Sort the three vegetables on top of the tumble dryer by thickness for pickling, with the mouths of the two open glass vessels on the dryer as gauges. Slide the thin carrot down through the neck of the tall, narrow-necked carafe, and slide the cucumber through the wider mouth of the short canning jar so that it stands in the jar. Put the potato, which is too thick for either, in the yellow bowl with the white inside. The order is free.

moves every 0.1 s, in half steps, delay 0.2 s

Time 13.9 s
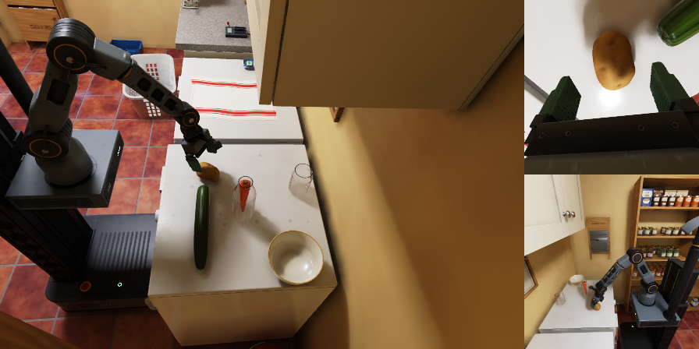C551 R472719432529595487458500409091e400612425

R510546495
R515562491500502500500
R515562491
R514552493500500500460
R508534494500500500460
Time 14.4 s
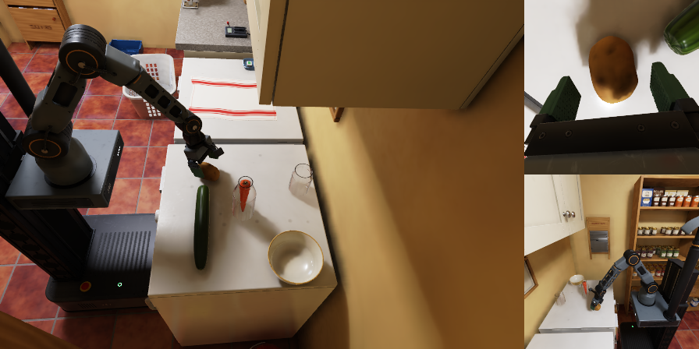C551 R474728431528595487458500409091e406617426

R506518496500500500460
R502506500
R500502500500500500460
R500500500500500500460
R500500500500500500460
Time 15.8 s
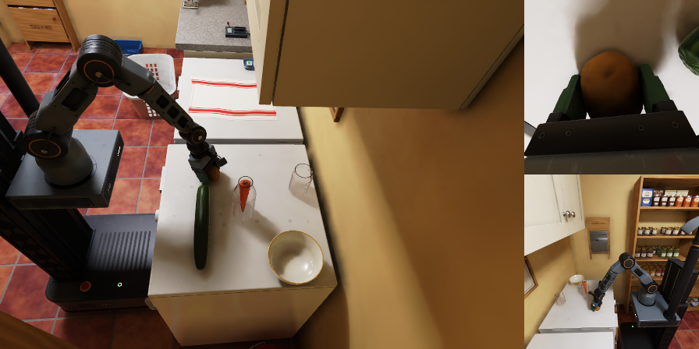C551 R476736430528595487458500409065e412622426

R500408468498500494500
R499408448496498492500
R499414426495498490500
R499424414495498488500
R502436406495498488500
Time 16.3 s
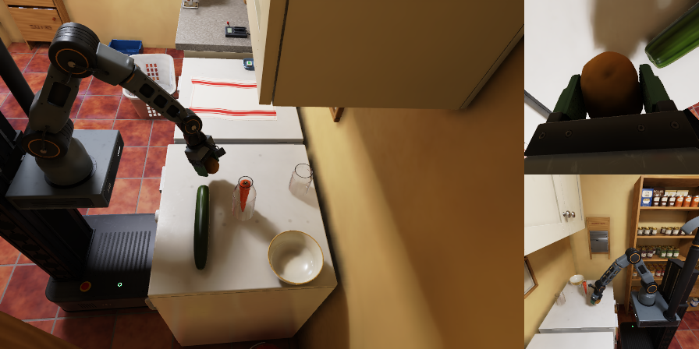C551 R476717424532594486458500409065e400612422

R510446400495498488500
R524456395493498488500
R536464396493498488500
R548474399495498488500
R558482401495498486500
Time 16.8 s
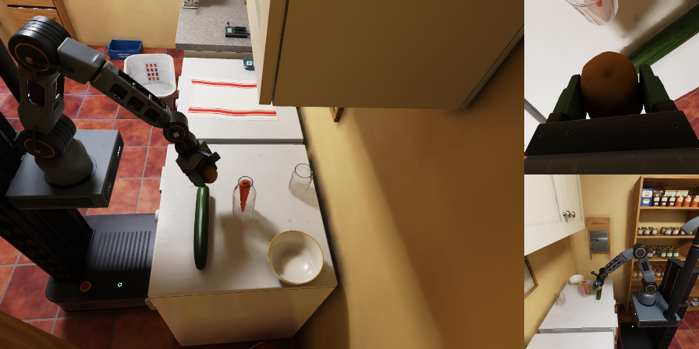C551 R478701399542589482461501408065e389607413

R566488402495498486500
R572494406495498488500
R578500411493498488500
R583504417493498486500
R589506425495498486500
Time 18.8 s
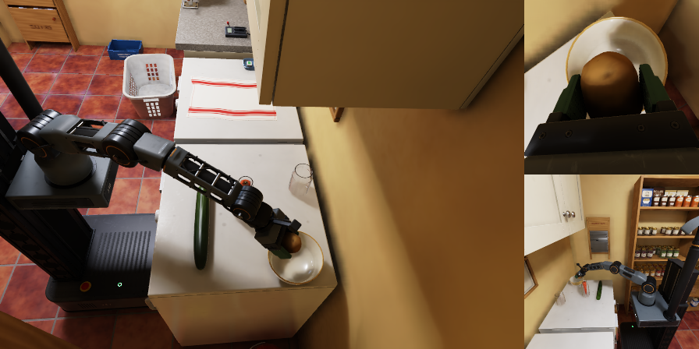C551 R542707348568569475466500406065e431656390

R508544496
R512554497
R512552497
R510542497
R504526498
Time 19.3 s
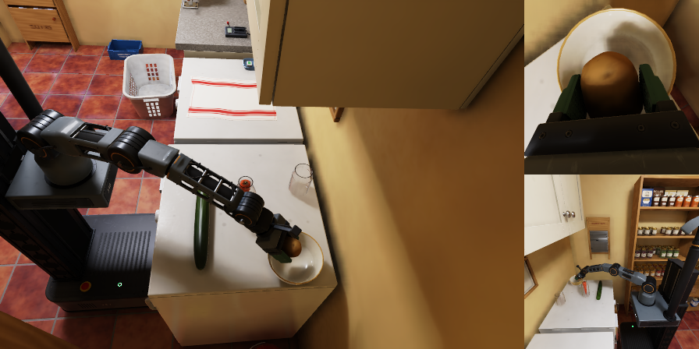C551 R544715348568569475466500406065e433663389

R502514498
R502504500
R500502500
hold
hold
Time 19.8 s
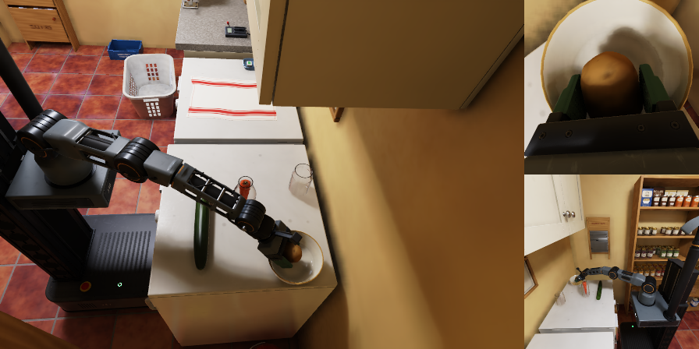C551 R546722347568569475466500406065e434671389

R500500500500500500515
hold
hold
hold
hold
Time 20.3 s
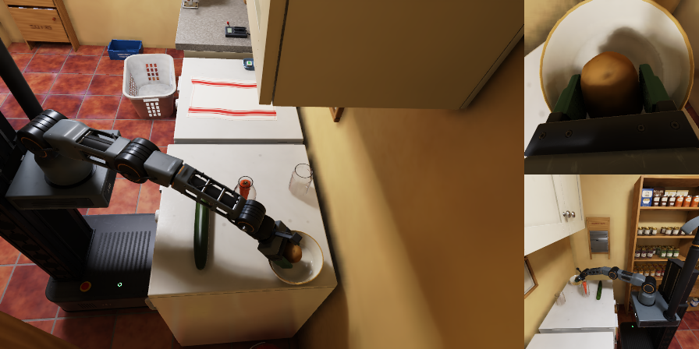C551 R546722347568569475466500406065e434671389

hold
hold
hold
R500500500
hold
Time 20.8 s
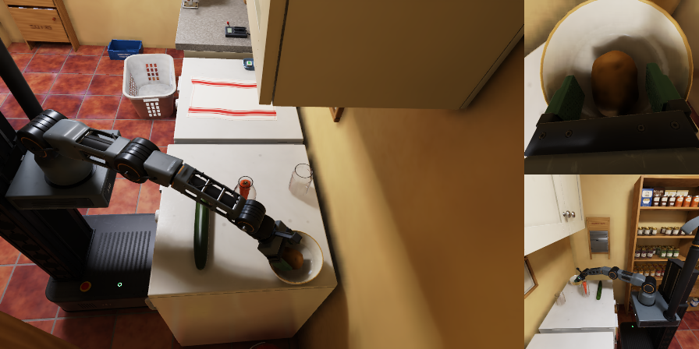C551 R546722347568569475466500406080e434671389

hold
R498494500
R496486502
R490466503
R482446507
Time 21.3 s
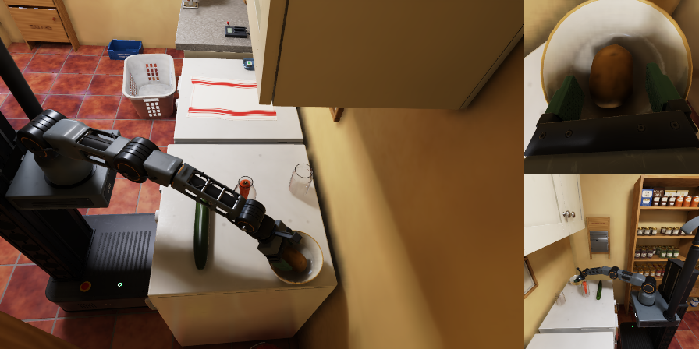C551 R545721347568569475466500406080e434670389

R463432512506506502500
R447434517514516507500
R435448520519524509500
R431468522521526509489
R429482522523528509500
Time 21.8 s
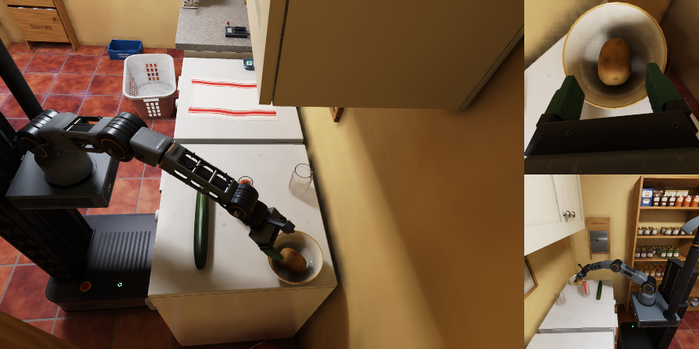C551 R537707350565572475459505409080e429651390

R429492522523528509500
R426500524525528510500
R426506524525528510500
R426508524525528512500
R426510524523528511500
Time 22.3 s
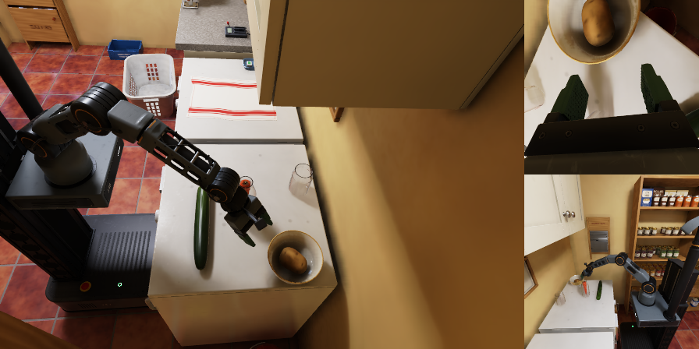C551 R518704356553582477437519424069e419632394

R426510524523528509500
R426510524523528509500
R426510524525528510500
R426512524525528510500
R426512524525528512500
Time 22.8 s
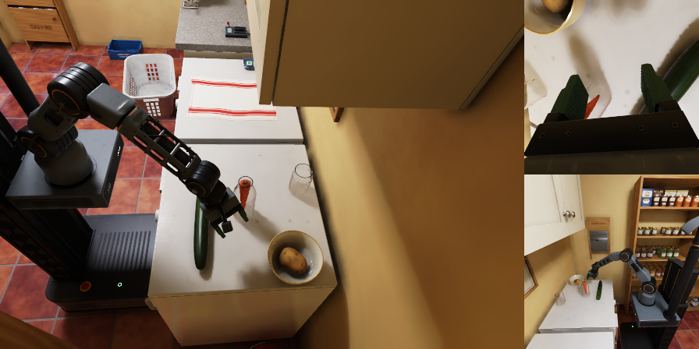C551 R499707362541590483420527447069e410622397

R428514524523528511500
R428516524523528509500
R430520524523528509500
R436526524521526509500
R447534521518522507500
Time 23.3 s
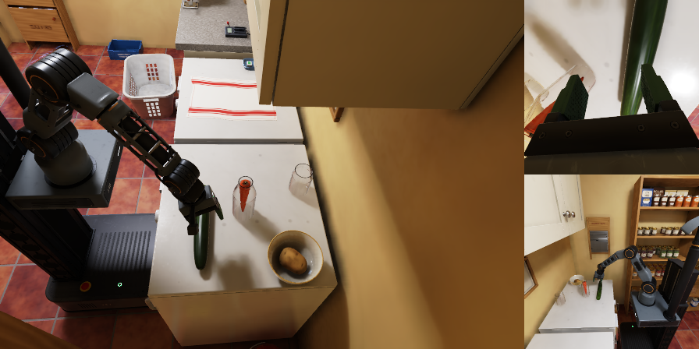C551 R480710369531595495407529475069e402615398

R467534514512514505500
R490526505
R500514502
hold
R500500500
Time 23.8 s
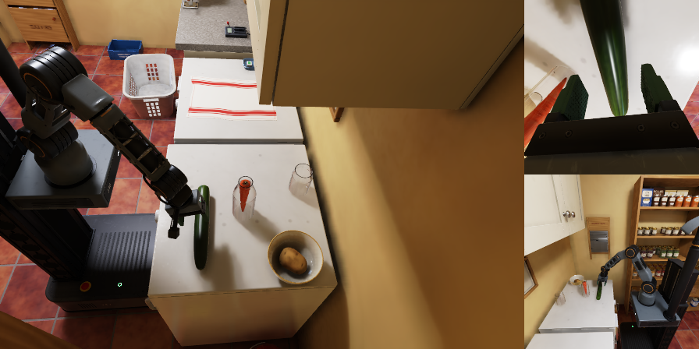C551 R471717372526596502404526491069e400614398

hold
hold
hold
R504510500
R508524500
R512546503
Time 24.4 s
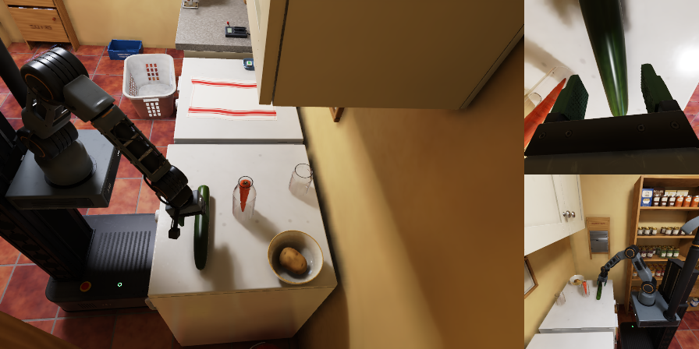C551 R471718372526596502404526491069e400614398

R516562503
R516562503
R514552501500500500460
R508534500500500500460
R504520500500500500460
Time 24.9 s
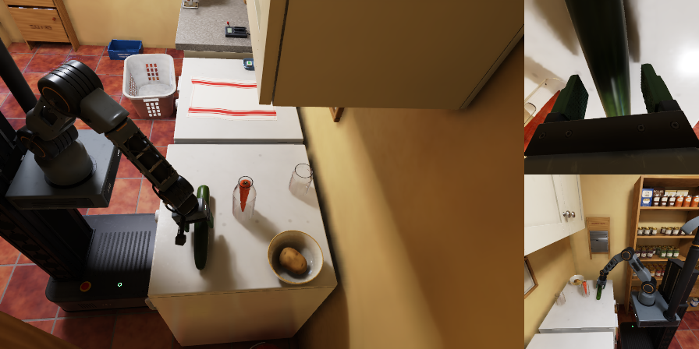C551 R474730373526597502404526491069e408621395

hold
hold
R500498500500500500460
R500500500500500500460
R500500500500500500460
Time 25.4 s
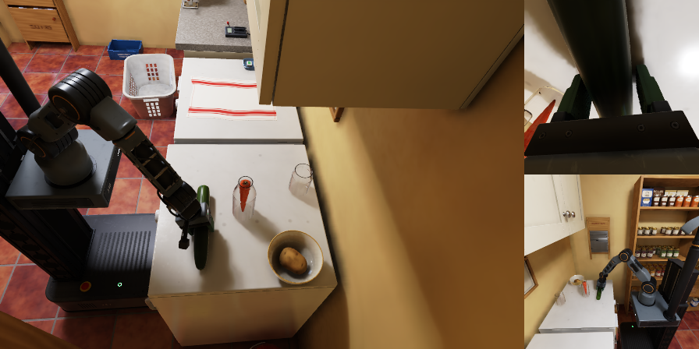C551 R476735373526597502404526491054e411624394

R500500500500500500490
R500500500500500500490
R500500500500500500490
R500500500500500500490
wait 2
R500492500
R500480500
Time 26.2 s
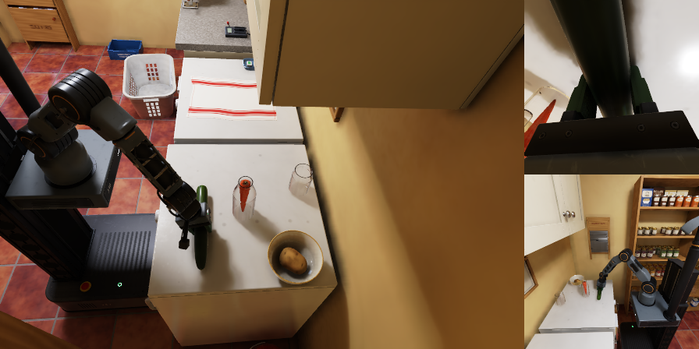C551 R476735373526597502404526491042e411624394

R502452502498500498500
R502428506494498496500
R507404512487492491500
R511396521481488487500
R514396529475486484500
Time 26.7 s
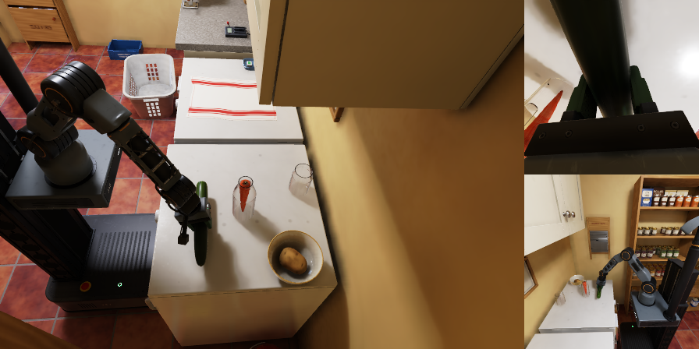C551 R476726373527596500404527490042e407619396

R516400535473486482500
R518404539471484480500
R518406541471484480500
R517408543473484482500
R521408545473484482500
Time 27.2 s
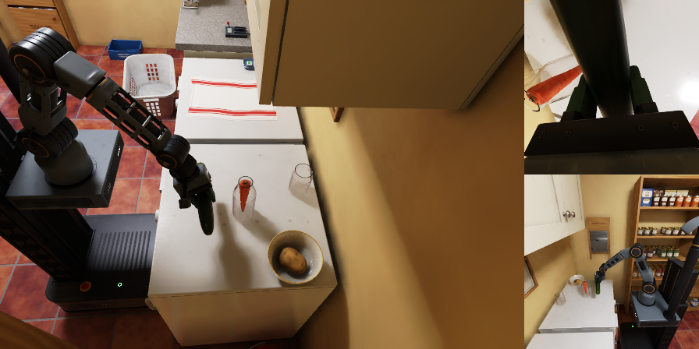C551 R479701381542589483411536471042e391608407

R523408548471484480500
R527410550471484480500
R535416550471484480500
R543422553471484482500
R553428555471484482500
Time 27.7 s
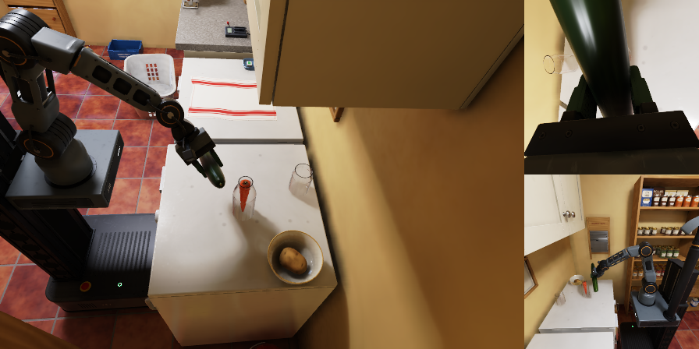C551 R485677393559574468423540449042e379604414

R559436558471484482500
R569450558471484480500
R577464559471482480500
R585478555471482480500
R589488552473484480500
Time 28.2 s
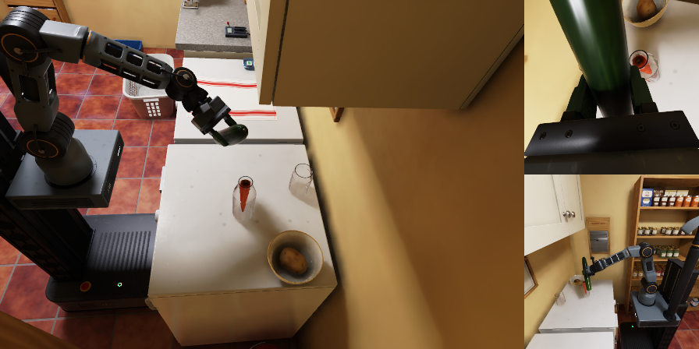C551 R497660406573556461436536431042e382605418

R591496546473484482500
R594498540471484482500
R596502530471484480500
R599506522471482480500
R600510510471482482500
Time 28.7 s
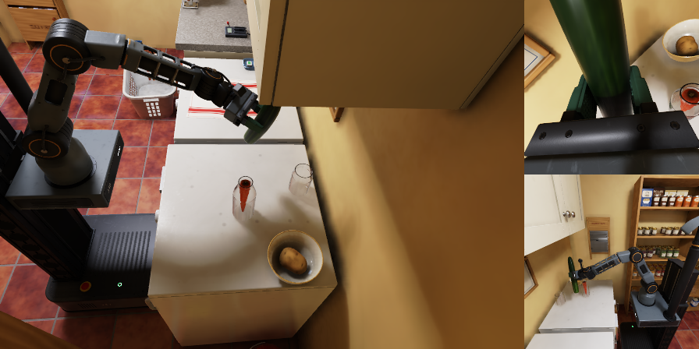C551 R522656420588529461454523414042e401613424

R598514498471484482500
R599518486473486482500
R597524480475486484500
R581532479483490489500
R559538482490494493500
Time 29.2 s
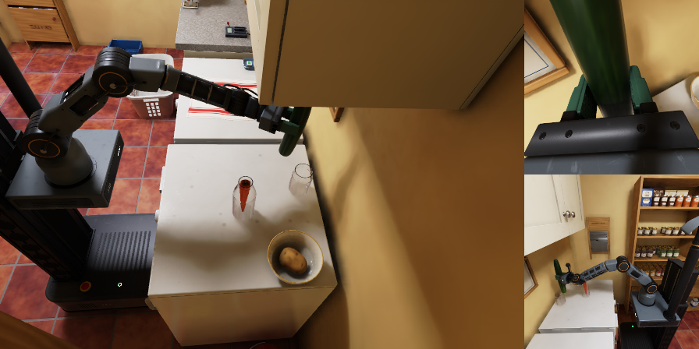C551 R548659423595504470470507405042e421631425

R533530488
R513520491
R500508494
hold
hold
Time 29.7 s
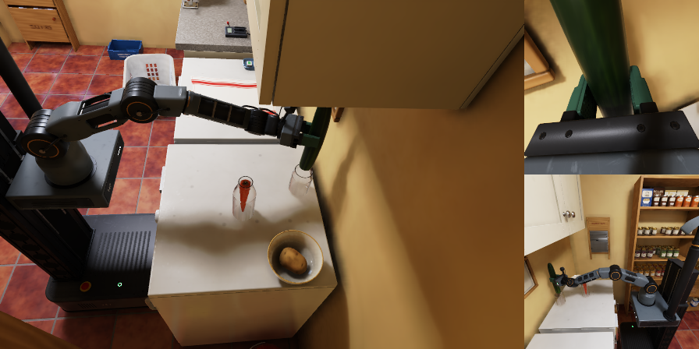C551 R562666420597497475475500403042e432648424

hold
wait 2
R500502500498500498500
R500506500
R500516500500500498500
R502522500502500498500
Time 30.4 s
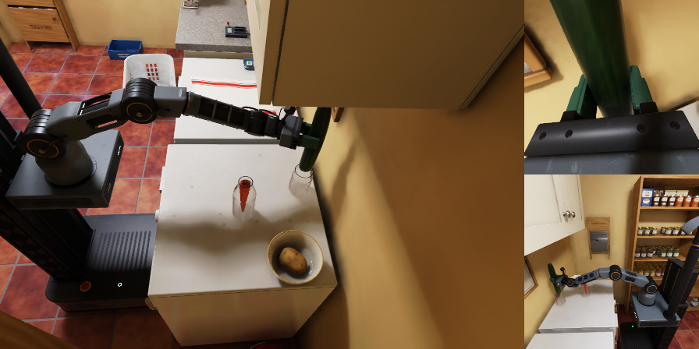C551 R562667420597497475475500403042e432649424

R502528500502500498500
R500528502
R496530502500500498500
R496534502
R498540502
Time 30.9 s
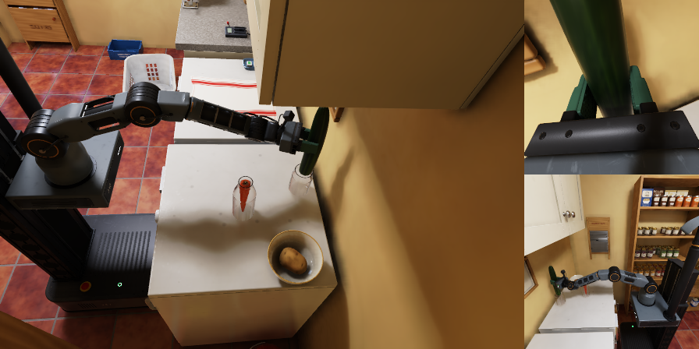C551 R563673420597495475475500403042e434652424

R498544502
R498550502
R498552500
R498550500
R498542500
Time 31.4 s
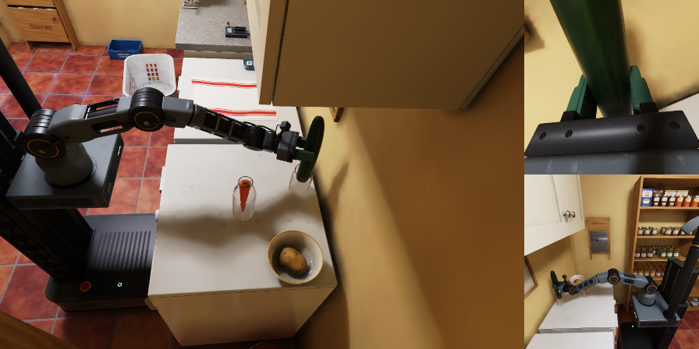C551 R562683420597494475475501403041e435657424

R498532500
R498526500
R500516500
R500510500
R500502500
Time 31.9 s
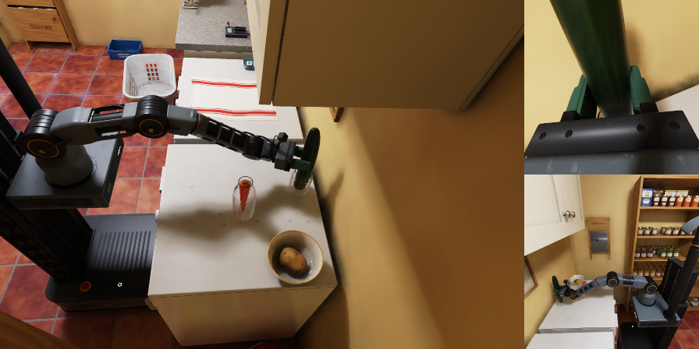C551 R562695420597494475475501403041e437664424

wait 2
R498502500500500500540
R498502500500500500540
R500502500500500502540
R500502500500500502540
R500500500500500500535
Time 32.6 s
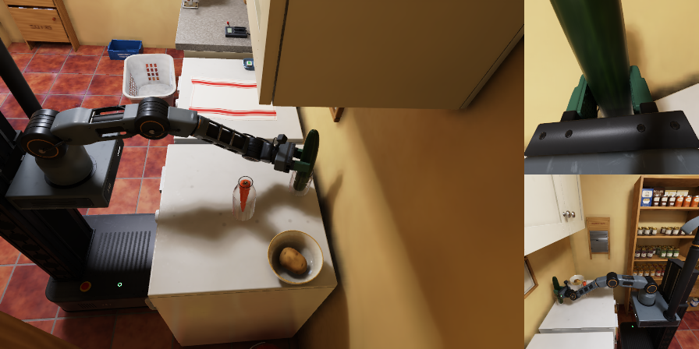C551 R562697421597494475475501403043e437665424

hold
hold
hold
hold
hold
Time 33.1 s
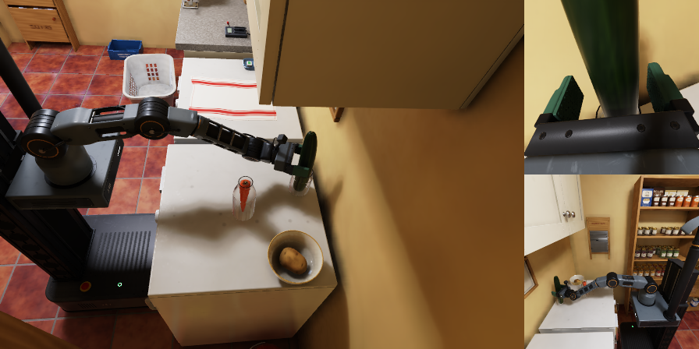C551 R562697421597494475475501403087e437665424

R498498500
R492496502
R482494505
R467490510
R449482513500500500507
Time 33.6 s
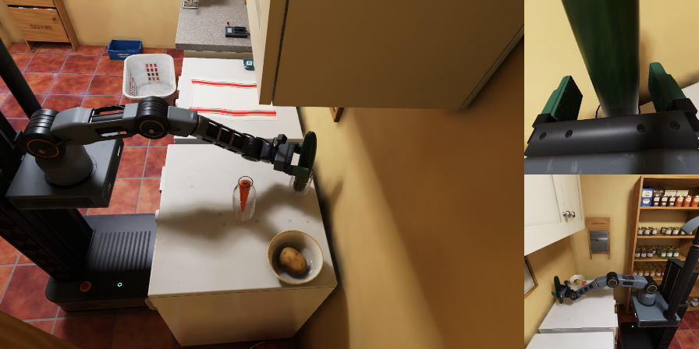C551 R561697421597494475475501403087e437664425

R431474518
R423464519
R423452521
R435442516
R449438513
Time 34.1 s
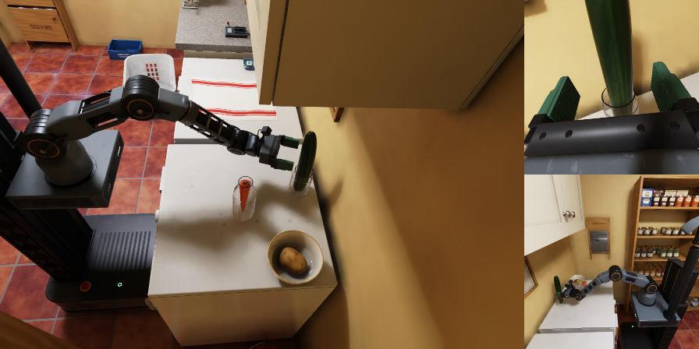C551 R547691425597494475475501403094e431646426

R465448510
R478462505
R490480501
R498490500
hold
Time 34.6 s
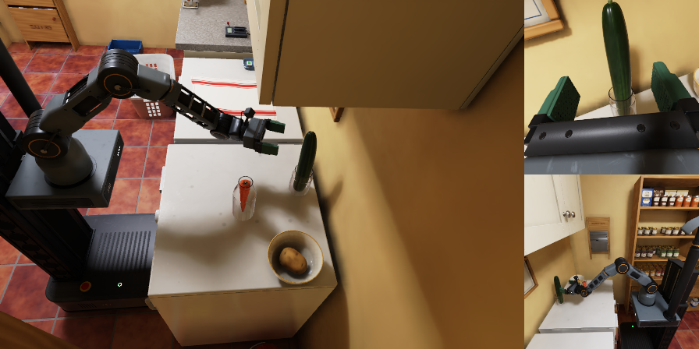C551 R535678428597494475475501403094e420630427

hold
hold
hold
hold
hold
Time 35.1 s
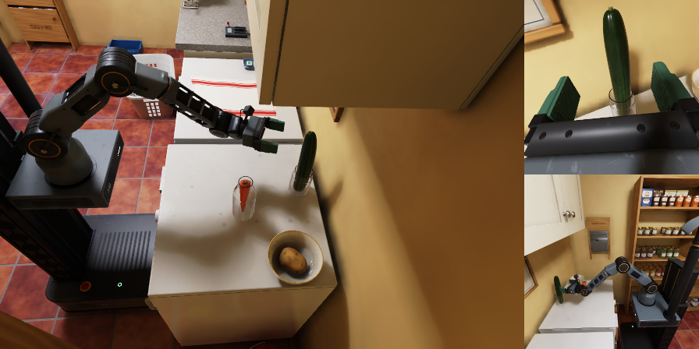C551 R534677428597494475475501403094e420630427

hold
hold
hold
hold
hold
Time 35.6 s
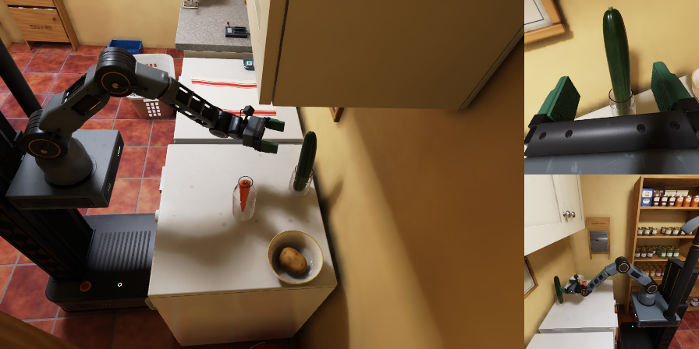C551 R534677428597494475475501403094e420630427

done
